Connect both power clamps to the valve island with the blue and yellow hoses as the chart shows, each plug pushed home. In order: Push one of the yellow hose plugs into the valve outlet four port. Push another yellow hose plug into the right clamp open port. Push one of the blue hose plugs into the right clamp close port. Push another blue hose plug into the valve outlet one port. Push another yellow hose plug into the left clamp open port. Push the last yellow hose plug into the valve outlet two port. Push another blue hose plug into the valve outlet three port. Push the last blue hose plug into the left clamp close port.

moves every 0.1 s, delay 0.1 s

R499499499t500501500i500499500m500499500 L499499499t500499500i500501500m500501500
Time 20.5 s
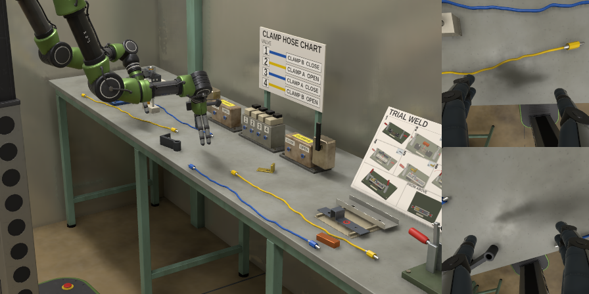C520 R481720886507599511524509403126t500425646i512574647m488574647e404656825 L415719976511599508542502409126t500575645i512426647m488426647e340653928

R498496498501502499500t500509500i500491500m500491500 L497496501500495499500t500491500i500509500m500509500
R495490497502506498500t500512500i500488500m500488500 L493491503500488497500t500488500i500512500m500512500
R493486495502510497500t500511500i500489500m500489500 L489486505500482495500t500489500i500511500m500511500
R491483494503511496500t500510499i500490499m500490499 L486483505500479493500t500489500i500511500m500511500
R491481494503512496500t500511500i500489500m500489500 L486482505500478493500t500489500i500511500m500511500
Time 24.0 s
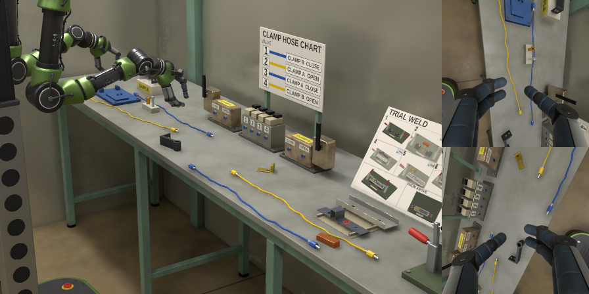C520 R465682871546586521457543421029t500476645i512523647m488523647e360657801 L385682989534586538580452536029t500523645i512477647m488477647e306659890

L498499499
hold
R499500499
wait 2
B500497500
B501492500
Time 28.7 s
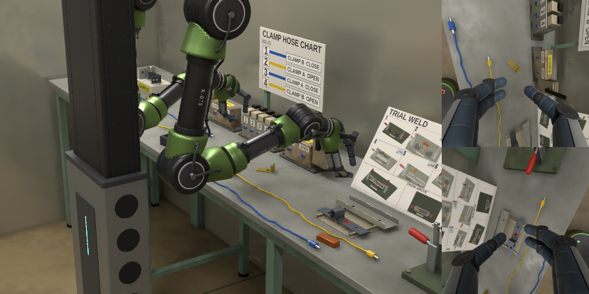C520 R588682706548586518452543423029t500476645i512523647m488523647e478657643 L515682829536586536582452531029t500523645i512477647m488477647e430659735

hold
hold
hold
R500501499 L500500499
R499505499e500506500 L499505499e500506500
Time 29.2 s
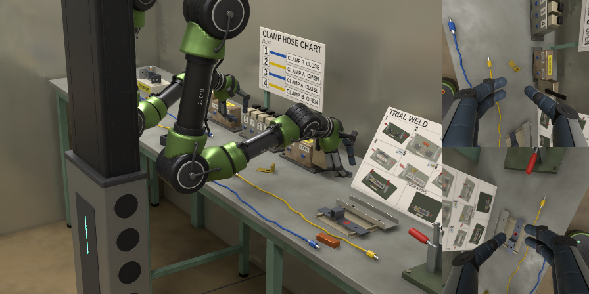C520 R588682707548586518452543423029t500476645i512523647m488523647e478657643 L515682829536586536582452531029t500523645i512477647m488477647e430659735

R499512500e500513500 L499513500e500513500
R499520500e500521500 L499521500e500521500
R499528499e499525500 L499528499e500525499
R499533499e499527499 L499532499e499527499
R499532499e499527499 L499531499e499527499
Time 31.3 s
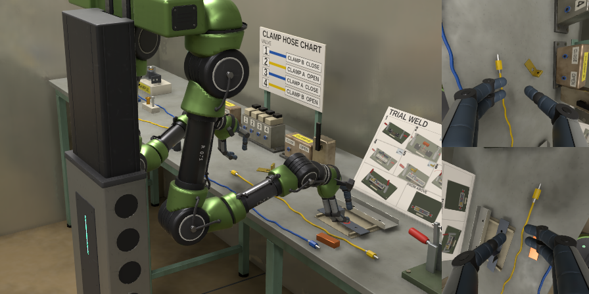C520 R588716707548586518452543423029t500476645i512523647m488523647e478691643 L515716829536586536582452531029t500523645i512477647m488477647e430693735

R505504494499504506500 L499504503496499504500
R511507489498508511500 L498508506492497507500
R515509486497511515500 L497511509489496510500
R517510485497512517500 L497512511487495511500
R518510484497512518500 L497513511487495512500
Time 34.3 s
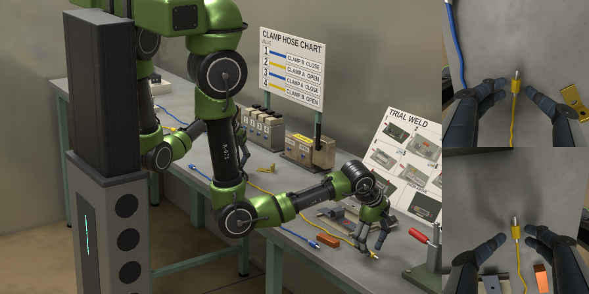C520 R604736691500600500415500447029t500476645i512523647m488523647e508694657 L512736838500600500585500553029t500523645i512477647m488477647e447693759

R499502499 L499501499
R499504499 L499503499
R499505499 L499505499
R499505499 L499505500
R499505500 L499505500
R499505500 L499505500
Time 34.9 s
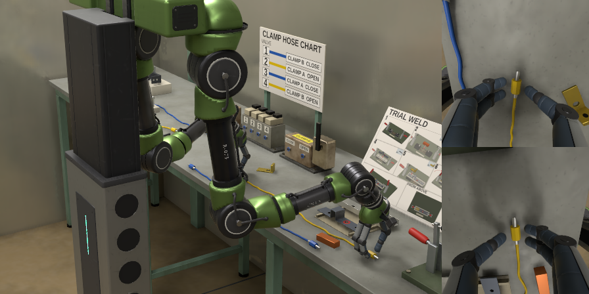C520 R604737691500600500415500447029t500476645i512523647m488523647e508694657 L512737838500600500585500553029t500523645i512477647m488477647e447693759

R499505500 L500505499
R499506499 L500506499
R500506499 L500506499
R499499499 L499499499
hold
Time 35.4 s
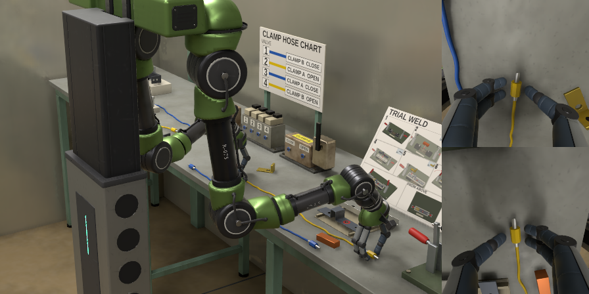C520 R604739691500600500415500447029t500476645i512523647m488523647e508694657 L512739838500600500585500553029t500524645i512477646m488477646e447693759

R500499500
hold
hold
hold
R499499499t500504500i500495500m500495500 L499500500t500496500i500505500m500505500
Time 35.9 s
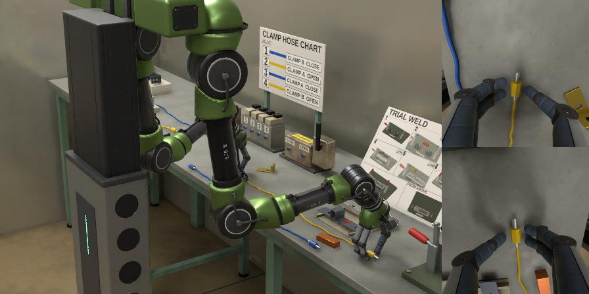C520 R604739691500600500415500447029t500476645i512523647m488523647e508694657 L512739838500600500585500553029t500524645i512478647m488478647e447693759

R500499499 L499500501
Rt500504500i500495500m500495500 Lt500495500i500505500m500505500
Rt500504500i500495500m500495500 L500500500t500495500i500505500m500505500
R499499500t500504500i500495500m500495500 L500500499i500505500m500505500
Rt500504500i500495500m500495500 Lt500496500i500505500m500505500
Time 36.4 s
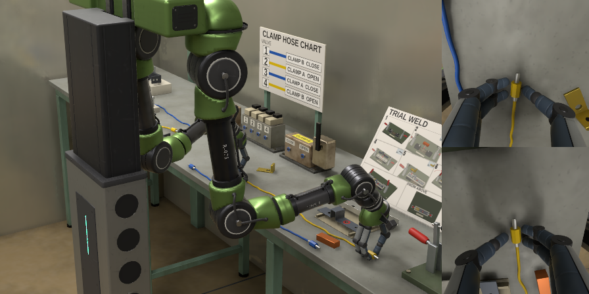C520 R605739690500600500415500447019t500481645i512517647m488517647e508694657 L512739838500600500585500553018t500519645i512483647m488483647e447693759

Rt500504500i500495500m500495500 Lt500495500i500505500m500505500
R499498500t500501500i500499500m500499500 L499498499t500495498i500504498m500504498
R499488500t500511495i500491496m500491496 L499489499t500484492i500512494m500512494
R500477500501500498500t500522488i500482491m500482491 L500477499501501499500t500474485i500521490m500521490
R500467500502497493500t500529483i500476488m500476488 L501467500506503496500t500472484i500523489m500523489
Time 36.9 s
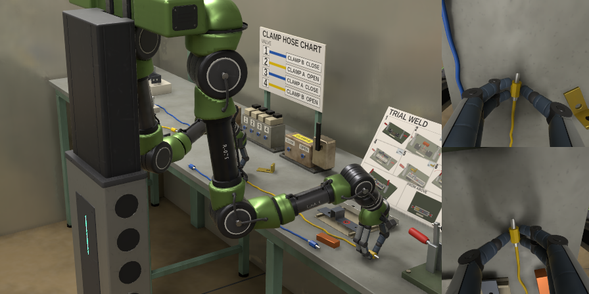C520 R604738691500600500415500447013t500484645i512514647m488514647e508694657 L512738838500600500585500553012t500515645i512486646m488486646e447693759

R500462501503494487500 L502462500511506492500
R501460502504492483500t500526485m500476488 L503460500514508489500
R502459503505491480500t500525486 L504459500516509488500m500524489
R504460504505491480500 L506460501516509488500
R505461505505491480500 L507461502516509488500
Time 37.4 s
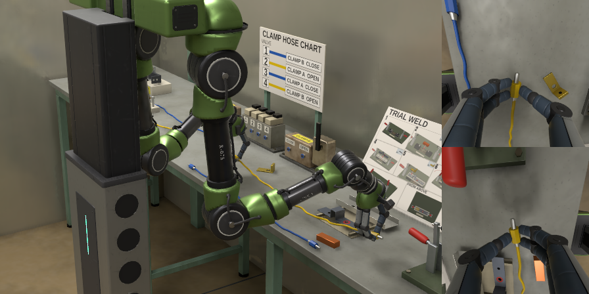C520 R605723692517598505421516441009t500487643i512513646m488513646e502694655 L514723838511598514588484544010t500514644i512486646m488486646e444694755

R506461506505491480500 L508461503516509487500
R506462506505491480500 L509462503516509487500
R505465505504491481500 L508465502515509488500
R505470504504493484500 L506471501513507490500
R503481502503495490500 L504480501509505494500
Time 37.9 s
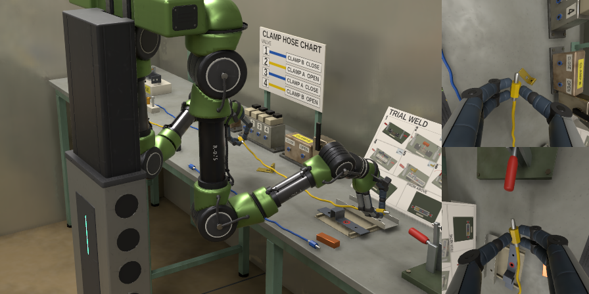C520 R609707694542589515437541433009t500487643i512513646m488513646e496694653 L518708840531589532588460526010t500514644i512486646m488486646e440694749

R502489501
R500496500501499498500
L500499500500500499500
hold
hold
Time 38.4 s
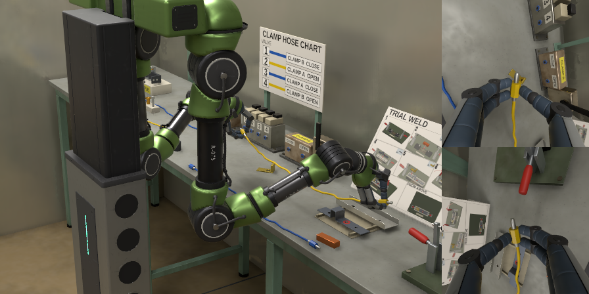C520 R610702695549585519444548432009t500487643i512513646m488513646e494694653 L519703841537585538586454519010t500514644i512486646m488486646e440694748

hold
Lt500475486m500524488 B501502500
B502509500
B504519499
B507529498
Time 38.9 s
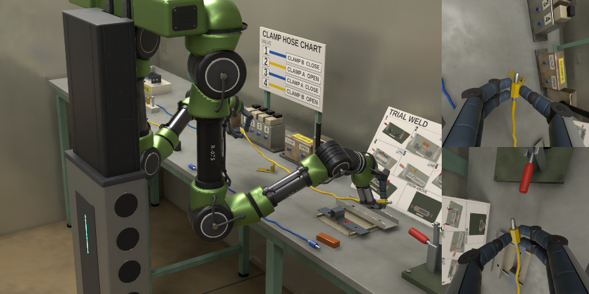C520 R609703697549585519444548432009t500487643i512513646m488513646e493694654 L519702842537585538586453519010t500514644i512486646m488486646e439694750

Rt500525487i500476487m500475487 B509539498
B511547499
B513553498
B514558497
L499499499 B514562497
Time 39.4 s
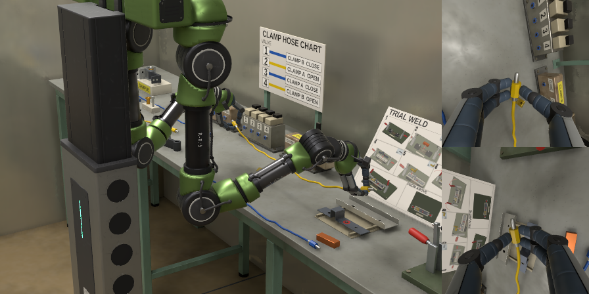C520 R601702720550585519444548433009t500486643i512513646m488513646e486694676 L511703866538585537586453519010t500514644i512486646m488486646e432694772

B515564498
B516565498
B515564497
B514561497
B513557498
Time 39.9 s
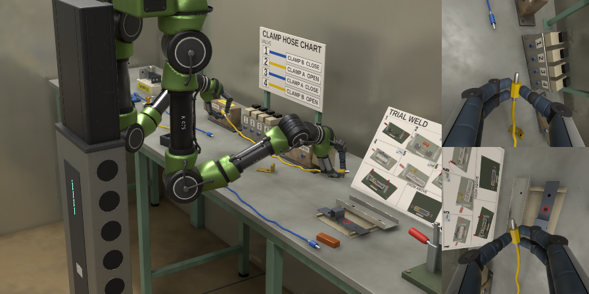C520 R589702753550585518443548433009t500486643i512513646m488513646e474694709 L501703900538585537587453518010t500514644i512486646m488486646e421694806

B512552498
B511545498
B509537498
R501500497500500500500 B507528499
R501500497 Lt500475487i500524488 B504518500
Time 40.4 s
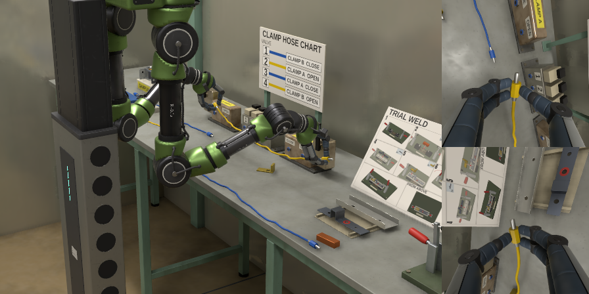C520 R581702777550585517442548434009t500486643i512513646m488513646e465694735 L494703925539585536587453517010t500514644i512486646m488486646e413694832

Rt500524488 B502508500
hold
hold
hold
hold
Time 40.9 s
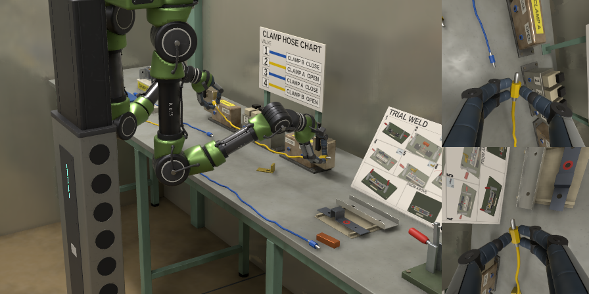C520 R580702779550585517442548434009t500486644i512512646m488513646e463694740 L493702926538585537587453517010t500514644i512487646m488486646e411694837

hold
hold
hold
hold
R491496510497494499500 L504495487502506502500
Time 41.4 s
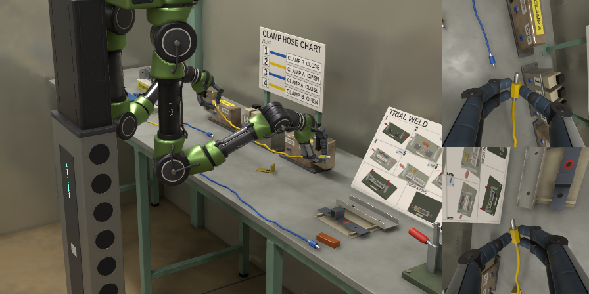C520 R580702780550585517442548434009t500486644i512512646m488513646e463694740 L493703927539585536587453517010t500514644i512487646m488486646e411694837

R483492521495488499500 L509492476504512504500
R476489531492483498500 L513489467505517506500
R473488535491480498500 L515487464506519507500
R471488537491479498500 L516487462506520507500
R471488537491479498500 L516488461506521507500t500476487m500525487
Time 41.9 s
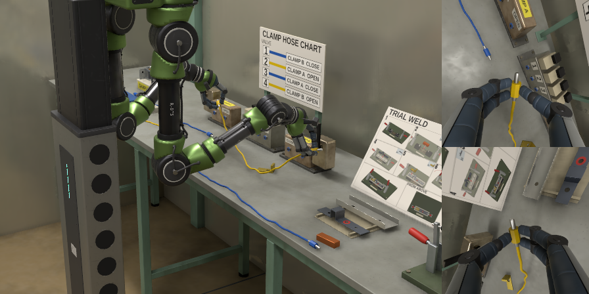C520 R573699790549585519457542420009t500486644i512512646m488513646e463694740 L498699917539585535591459498010t500514644i512487646m488486646e411694836

R472489538491479498500 L518490461505521507500
R473490539491479498500 L520492462505521507500
R474494541491479498500 L522496464505521507500
R477499542491479498500 L524501466506521507500
R481505543491479498500 L527507469506521507500
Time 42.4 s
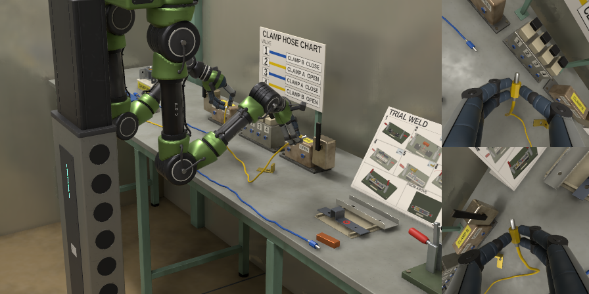C520 R562696806546587521485531406009t500486644i512512646m488513646e467694741 L506696901540587530590470468010t500514644i512487646m488486646e412694837

R485511543491479498500 L529513473506520507500
R491517542491479498500 L530519479505520507500
R496523540491478498500m500475486 L530524485505520507500
R502528537491478498500 L529528490505521507500
R506531534491479498500t500522490i500478489m500476487 L528530494506521507500
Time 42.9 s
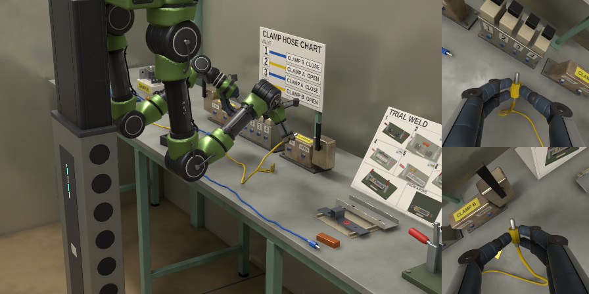C520 R558702824542588522515517403009t500486644i512512646m488512646e474694746 L518703892539588526579483441010t500514644i512487646m488486646e418694841

R510534530491479498500t500523489 L527532498506521507500
R512535527491479498500t500524488i500476488m500475487 L526533500506520507500
R513536525491479498500 L525532502506520506500
R513534524492481498500 L524531502505519506500
R512530520494487499500 L521528502504514504500
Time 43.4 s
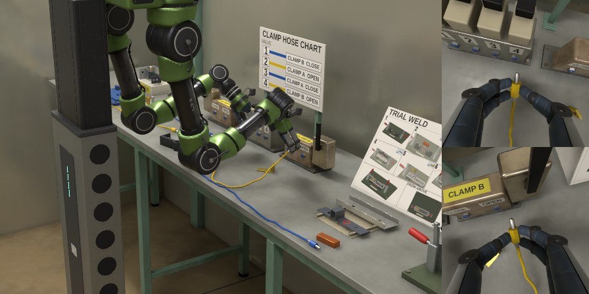C520 R562717836538590522544503410009t500486644i512512646m488512646e484692755 L530717892537590523559496420010t500514644i512487646m488487646e428692847

R510524516 L517523502502508503500
R505515509499497500500 L510514501
Rt500522489i500478489m500477488
R500501501t500517493i500483492m500481491
Rt500516494m500482491
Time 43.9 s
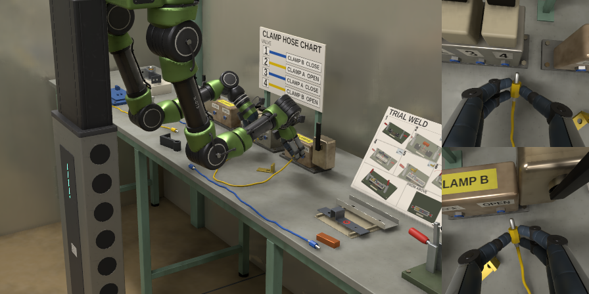C520 R566725841536591521552500414009t500486644i512512646m488512646e489690759 L535725892536591522551500414010t500514644i512487646m488487646e434690850

hold
Rt500517493
hold
R499499499
hold
Lt500476488
hold
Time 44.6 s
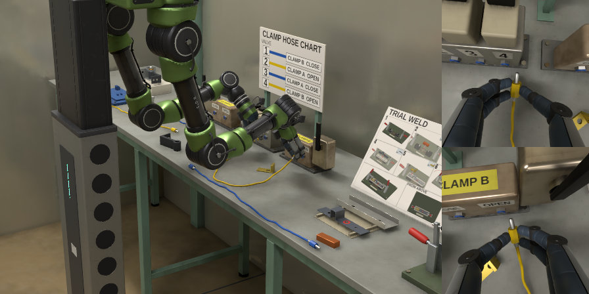C520 R566725842536591522552500414010t500485645i512511646m488512646e489690760 L535725892536591522551500414010t500514644i512487646m488487646e434690850

hold
R498501503497501506500 L498502502496500506500
R497503506493502513500 L498504506492499512500
R497504508490503518500 L497504509489499517500
R498505509489503520500 L497505510488499519500
R498505509488504521500 L497505510487499520500
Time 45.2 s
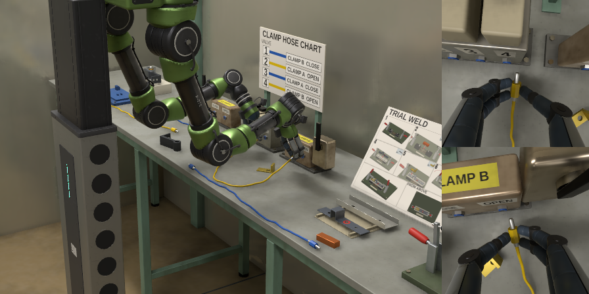C520 R565726843526595516550500413010t500485645i512511646m488512646e494687764 L535726894526595516552500415010t500514644i512487646m488487646e439688854

R498504509489503520500 L497504510488499520500
R500503509491503516500t500520491 L500503510491499515500
R503502509494502512500t500519492i500485493m500483492 L502503510494500510500
R506501508 L505502508497500505500
R508500506 L507500507
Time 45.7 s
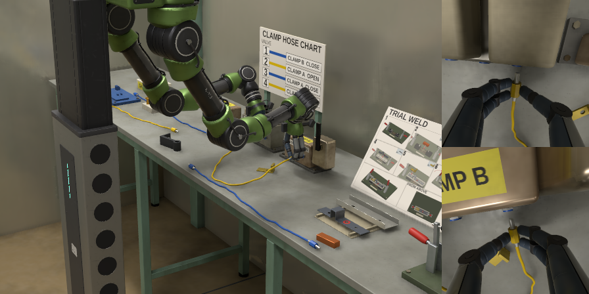C520 R564728847501600501546500411010t500485645i512511646m488512646e506679774 L534728898502600501553500415010t500514644i512487646m488487646e452680863

R508499505 L508499505
R506499504 L507499504
R504499502 L504499502500500500500
hold
L501499501
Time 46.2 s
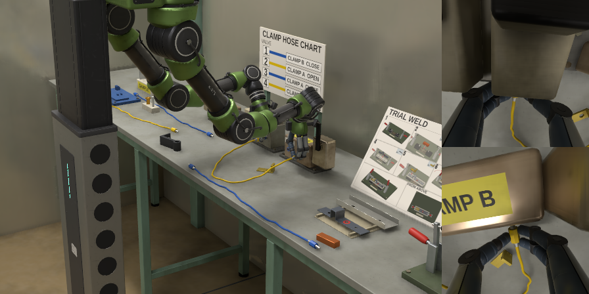C520 R567729849499600500546500411010t500485645i512512646m488512646e510676777 L537729900500600500553500415010t500514644i512487646m488487646e456677866

hold
hold
Rt500522490i500482492m500481491 L505499503
Rt500524487i500480490m500479489 L509499506
Rt500527486i500478489m500477488 L512499507
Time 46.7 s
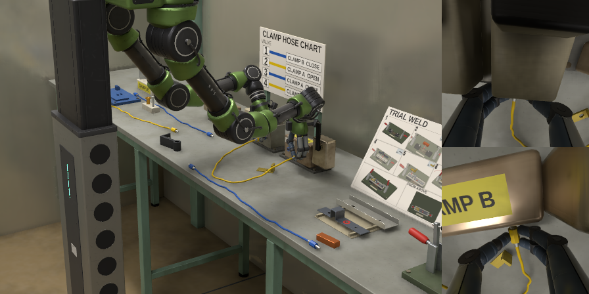C520 R567729849499600500546501411010t500485645i512511646m488512646e510676777 L537729900500600500553500415010t500514644i512487646m488487646e456676867

Rt500522490i500482492m500481491 L512499508
Rt500518492i500484493m500483492 L513498508
L514499509t500473485i500522490m500523490
R501500501
L510499507
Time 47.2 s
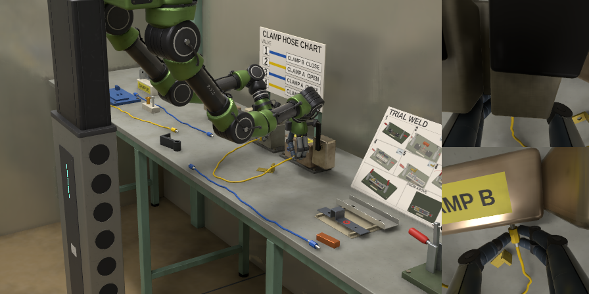C520 R567728849499600500546501411010t500485644i512512646m488512646e510675778 L540729902499600499553500415010t500514644i512487646m488487646e460673869

hold
hold
hold
R506501503 L508499506
R510501506 L507499505
R513500508t500520491i500483492m500482492 L507499505
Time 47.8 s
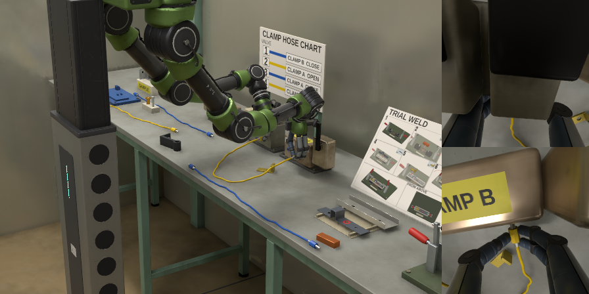C520 R567728849499600500546501411010t500485644i512512646m488512646e511675778 L540729902499600499553500415010t500514644i512487646m488487646e460673869

R514500509t500522489i500481491m500480490 L506499505
R513500508t500525487i500479489m500477489 L506499504
R514499508t500526486i500478489m500476488
R512499507t500528484m500478489
hold
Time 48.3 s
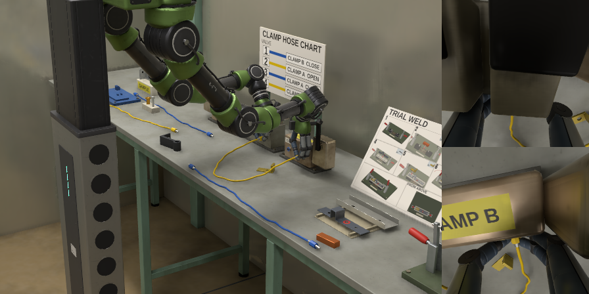C520 R570729851498600499546500411010t500485644i512512646m488512646e514672781 L539729902499600499553500415010t500514644i512487646m488487646e460673869

hold
hold
R507499503t500521489i500483492m500482492 L504500503t500479489i500517492m500518492
R503499501t500507497i500494498m500494498 L501500501t500493497i500506498m500506498
R501499499t500499500i500501500m500501500 L499500500t500501500i500499500m500499500
R499499498t500498500i500502500m500502500 L498500499t500502500i500498500m500498500
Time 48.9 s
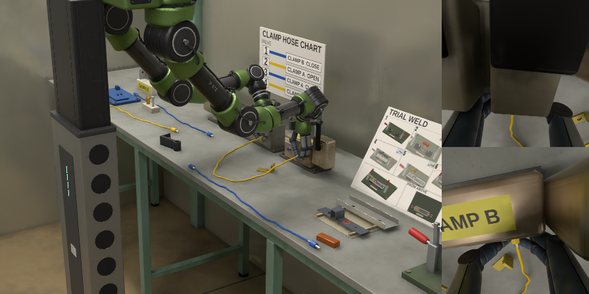C520 R570729851498600499546500411010t500485644i512512646m488513646e514672780 L539729902500600500553500415011t500514644i512486646m488486646e459674869

R498499498t500497500i500503500m500503500 L498499499t500503500i500497500m500497500
R495497496t500497500i500504500m500503500 L496497498t500503500i500496500m500496500
R491486492500501499500t500494500i500508500m500507500 L492488496500497499500t500507500i500492500m500493500
R488475488501503499500t500493500 L488479494500494497500t500506501i500491500
R490471482503508497500t500497501 L486475495501489494500t500504501i500495500m500496500
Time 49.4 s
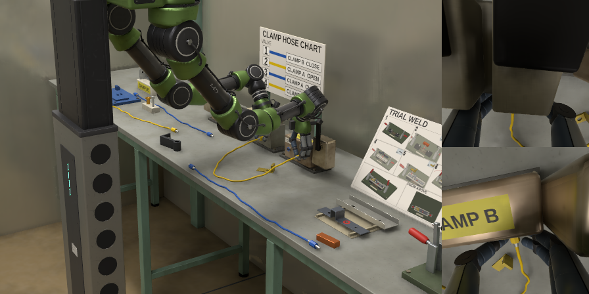C520 R570728850499600500546500411020t500480644i512517646m488518646e512674779 L539728902500600500554500416021t500520644i512482646m488481647e457676867

R494473476506514496500t500499501i500503501 L485477496501484492500i500499500
R498480471507518495500 L485481499501481491500
R502485469508520494500 L484484501501480490500
R505490468508520494500 L483487504501479490500
R506493467509520494500 L481489507501479490500
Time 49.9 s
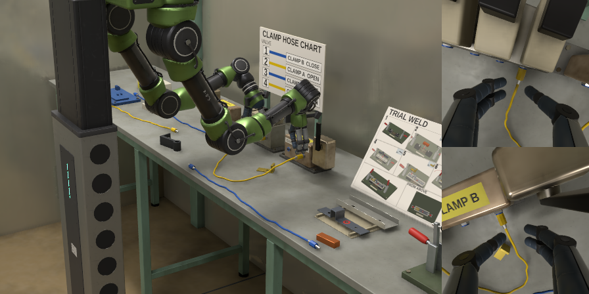C520 R568718841506600507528505404029t500476645i512523647m488522646e503683769 L533719901511599502570494429029t500524645i512477646m488478647e446683862

R507496466509520494500 L480492508501479490500
R507497466508520493500 L480494509501479489500
R506498466508520493500 L479496510501479489500
R506498466508520493500 L479497509502479490500
R505499466508520493500 L479498509502479490500
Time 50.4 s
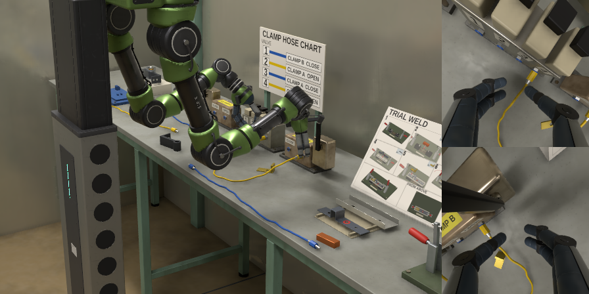C520 R571716828518597516501516401029t500476645i512523647m488522646e492690757 L526716904524597509587483453029t500524645i512477646m488478647e433689855

R505499466508520493500 L479499508502479490500
R504500466508520493500 L478500508501479489500
R504500466508520493500 L478500508501479489500
R504501466509520493500 L478501507502479490500
R504501466509520493500 L478501507502480490500
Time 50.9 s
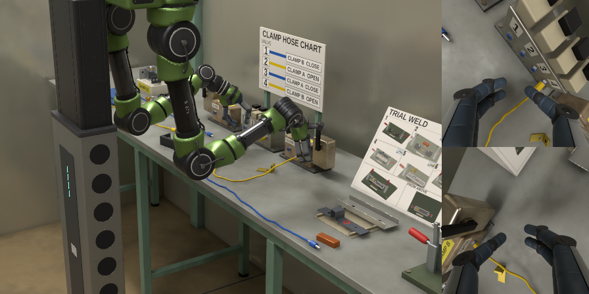C520 R574716814532593520475528407029t500476645i512523647m488522646e479693747 L518716908534592519593470480029t500524645i512477646m488478647e421693845

R503501466509520493500 L478501507502480490500
R503502466508520493500 L478501506502479490500
R502502466508520494500 L478502506502479490500
R502501469507519494500 L480502505502480490500
R501501478505514495500 L485502504501486493500
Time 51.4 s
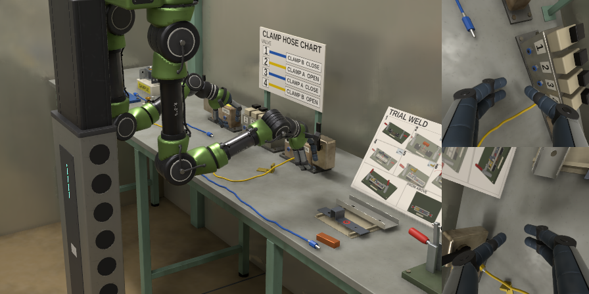C520 R576716800546587520454542422029t500476645i512523647m488522646e465694740 L509716912539587531590457507029t500524645i512477646m488477647e410694835

R501500488 L492500502501492496500
hold
L499500500
hold
hold
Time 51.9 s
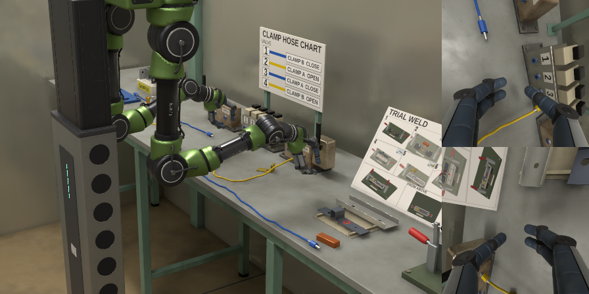C520 R576716795552584518447548430029t500476645i512523647m488522646e461694738 L506717913540584537586451518029t500524645i512477646m488477647e406694831

B500501500
B500505500
B500512500
B499518500
R497499502500500500500 B499523500
